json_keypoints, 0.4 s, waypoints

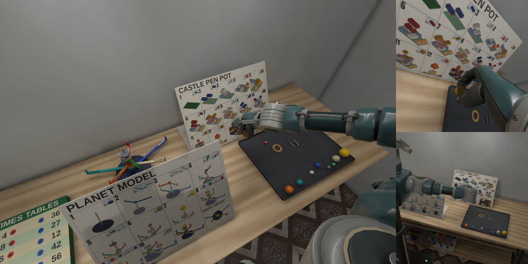R 483 -405 116, -1 0 -100, 96 -29 -1, 19, tips 15 29 124, 24 62 125, 6 64 126, -10 42 56, -22 41 51. Base. Head -24 50. Camera 122 -37 703, 59 -26 -77, -41 -91 0
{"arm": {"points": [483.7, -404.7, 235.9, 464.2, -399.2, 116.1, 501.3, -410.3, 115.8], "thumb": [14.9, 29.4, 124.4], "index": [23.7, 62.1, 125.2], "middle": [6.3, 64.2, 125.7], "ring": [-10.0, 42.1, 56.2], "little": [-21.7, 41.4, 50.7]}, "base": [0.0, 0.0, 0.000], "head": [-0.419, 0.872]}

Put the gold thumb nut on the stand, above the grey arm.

{"arm": {"points": [500.2, -327.5, 282.4, 486.2, -328.0, 162.6, 510.1, -327.3, 162.2], "thumb": [15.1, 44.4, 120.4], "index": [22.8, 56.2, 123.5], "middle": [6.3, 56.2, 122.7], "ring": [-10.1, 43.7, 55.5], "little": [-21.3, 41.4, 50.6]}}
